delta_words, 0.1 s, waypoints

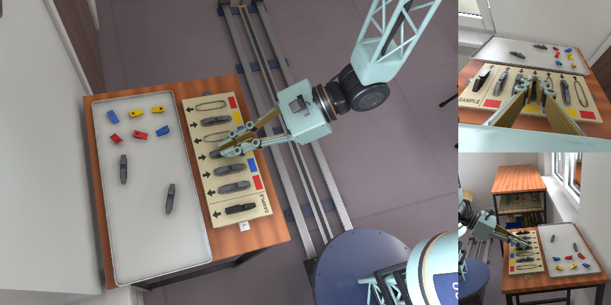R 99 757 351, -79 58 -22, -26 0 96, 10. Base. Camera 805, 12 91 40, 99 -13 0

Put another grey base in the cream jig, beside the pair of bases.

R down 2 tipright 1 open 18 B500500500
